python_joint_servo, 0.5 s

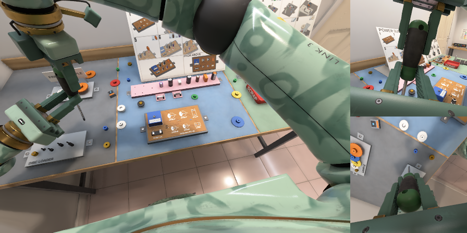R joints 108 -15 -76 63 -122 110 93, 460 182 230, -1 24 -97, -76 -63 -14, 33. L joints -4 59 -2 131 -43 18 -98, 453 201 188, 62 -78 9, -76 -63 -14, 26. Torso joints 263. Base. Head -12 58. Camera 166 -14 461, 52 -11 -85, -21 -98 0
right.servo_j([1.881, -0.254, -1.323, 1.105, -2.127, 1.927, 1.625])
right.gripper.move(0.033)
left.servo_j([-0.070, 1.033, -0.036, 2.282, -0.743, 0.322, -1.709])
left.gripper.move(0.026)
torso.move(0.263)
base.move(0.000, 0.000, 0.000)
head.move(-0.214, 1.008)

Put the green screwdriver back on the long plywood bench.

right.servo_j([1.878, -0.254, -1.323, 1.107, -2.128, 1.926, 1.628])
right.gripper.move(0.052)
left.servo_j([-0.071, 1.036, -0.035, 2.285, -0.742, 0.318, -1.706])
left.gripper.move(0.000)
